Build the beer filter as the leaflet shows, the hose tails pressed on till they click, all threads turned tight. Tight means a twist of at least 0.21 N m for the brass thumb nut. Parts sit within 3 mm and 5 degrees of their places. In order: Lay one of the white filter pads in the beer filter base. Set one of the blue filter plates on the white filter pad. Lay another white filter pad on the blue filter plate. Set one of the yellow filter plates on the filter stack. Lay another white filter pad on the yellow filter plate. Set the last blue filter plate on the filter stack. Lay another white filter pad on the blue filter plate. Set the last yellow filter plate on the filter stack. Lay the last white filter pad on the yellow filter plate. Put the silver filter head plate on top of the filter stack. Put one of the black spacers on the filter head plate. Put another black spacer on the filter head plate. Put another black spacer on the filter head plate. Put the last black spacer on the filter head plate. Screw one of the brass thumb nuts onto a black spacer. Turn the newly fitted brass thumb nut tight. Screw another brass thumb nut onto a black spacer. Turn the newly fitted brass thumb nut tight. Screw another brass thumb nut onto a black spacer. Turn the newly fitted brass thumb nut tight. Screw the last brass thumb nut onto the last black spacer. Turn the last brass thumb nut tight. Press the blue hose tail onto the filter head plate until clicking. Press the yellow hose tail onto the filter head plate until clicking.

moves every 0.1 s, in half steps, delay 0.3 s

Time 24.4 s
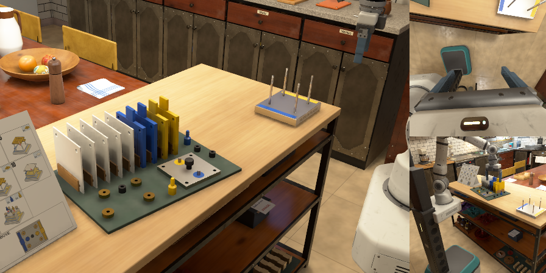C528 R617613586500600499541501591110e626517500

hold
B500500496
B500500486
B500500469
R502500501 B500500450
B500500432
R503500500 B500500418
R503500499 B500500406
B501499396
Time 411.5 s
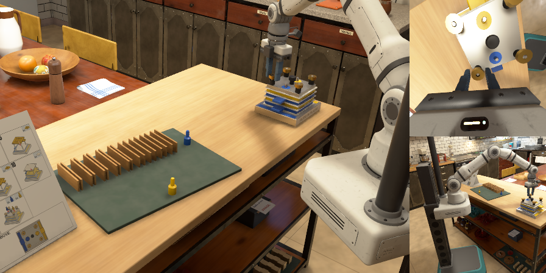C528 R569664661502600499566498425035e596560584

R500500500497382501500
R501500498497382501500
R500500500499380502500
R500498500500380500500
R500500500500380500500
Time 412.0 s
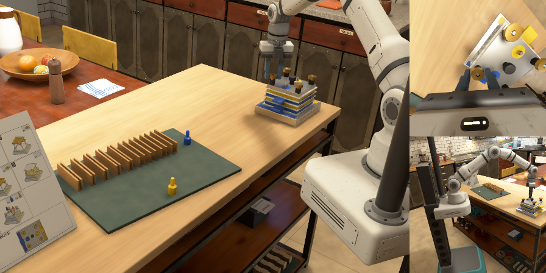C528 R569664660501600498598499519035e596560584

R500500500498380499500
R500500500497380501500
R500498500499380502500
R501500498499380502500
R501498498499388502500
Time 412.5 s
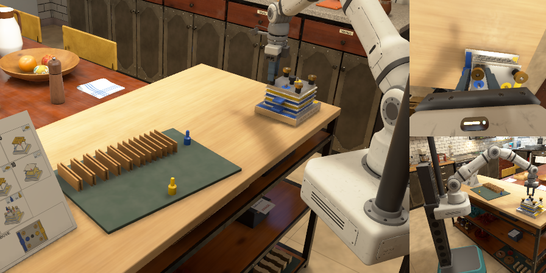C528 R569664661502600499533501594035e596560584

R500500500500428500500
R500500500500470500500
hold
R500500500500500500465
hold
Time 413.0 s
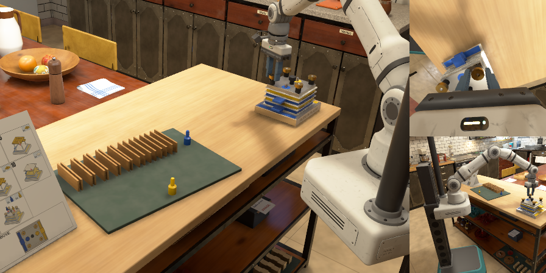C528 R569664660501600498447502585035e596560584

hold
hold
R500498500
hold
R500498500500508500500
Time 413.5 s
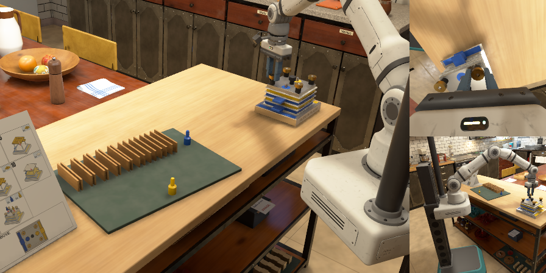C528 R569664660501600499442502582029e596560584

R500498500500544500500
R500498500501584498500
R500498500501606498500
R500498500503612499500
R500498500503614499500
R500498500503614499500
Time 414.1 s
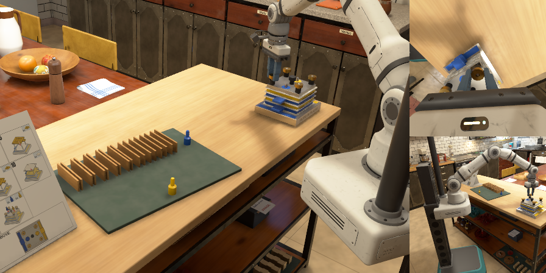C528 R569664660501600498468502595029e596560584

R500498500503612499500
R500498500503612499500
R500498500501614498500
R500498500501614498500
R500498500502612497500
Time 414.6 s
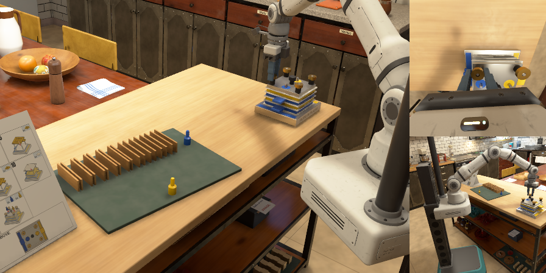C528 R569664660501600498560501580029e596560584

R500498500502612497500
R500498500502614497500
R500498500502614497500
R500498500502612497500
R500498500501612498500
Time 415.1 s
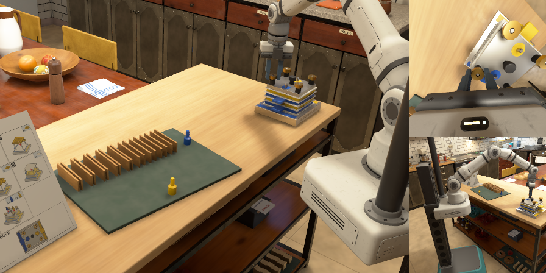C528 R569664660501600498600499504029e596560584

R500498500501614498500
R500498500501614498500
R500498500501614498500
R500498500501612498500
R500498500501612498500
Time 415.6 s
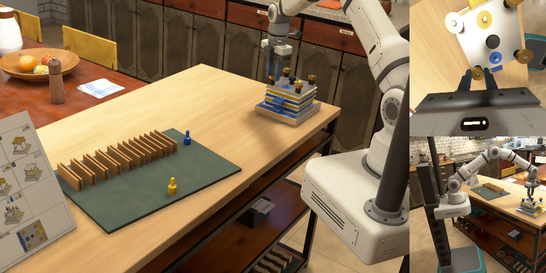C528 R569664660501600498551498414029e596560584

R500496500501612498500
R500496500501614498500
R500496500504606498510
R500496500504570498506
R500496500501530498500
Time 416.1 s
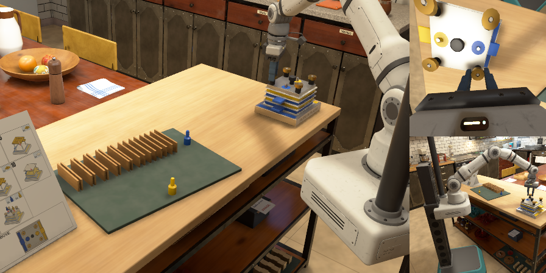C528 R569664660501600498466498406029e596560584

hold
hold
hold
R501500498
hold
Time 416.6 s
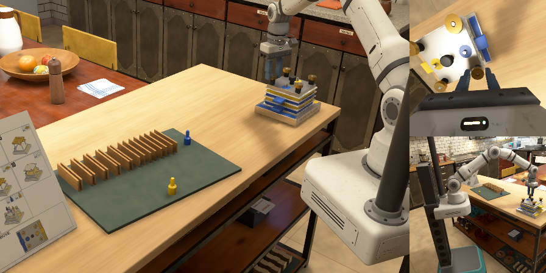C528 R569663661501600498418500443035e596560584

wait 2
R500500500500484500500
R500502500500464500500
R500502500499430502500
R500500500499402502500
R500498500499386502500
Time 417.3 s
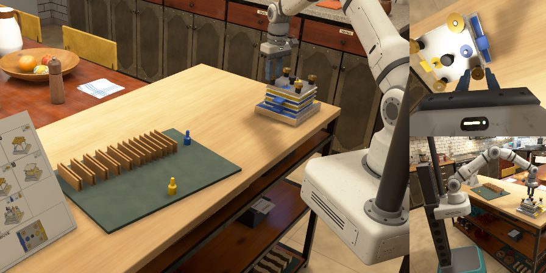C528 R569664660502600498420500440035e596560584

R501498498500382500500
R501500498499380502500
R500500500497380501500
R500500500497382501500
R500500500500382500500
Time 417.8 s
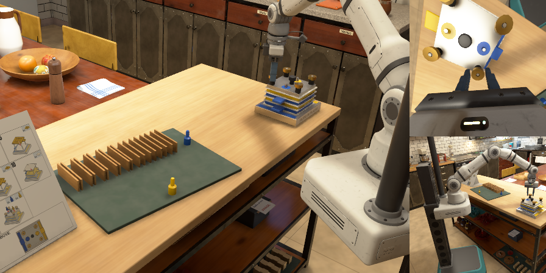C528 R569664660501600499499499400035e596560584

R501498498499382502500
R500498500497382501500
R500500500497382501500
R500500500500380500500
R501498498499380502500
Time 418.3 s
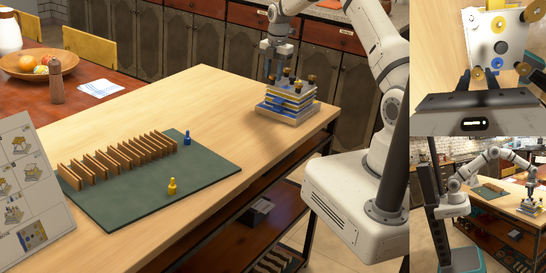C528 R569664660501600499585498448035e596560584

R500498500499382502500
R500502500497382501500
R500500500500382500500
R500498500500382500500
R500498500499382502500
